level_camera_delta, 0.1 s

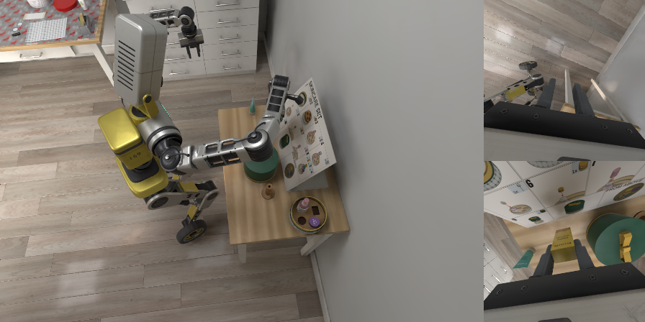R 135 1014 734, 0 100 0, 6 0 -100, 37. L -246 1010 1115, 0 100 0, 96 0 27, 34. Base. Camera 1200, -1 89 46, 100 1 0

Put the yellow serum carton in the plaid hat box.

R521490449500499500494 L500500500 B500500500
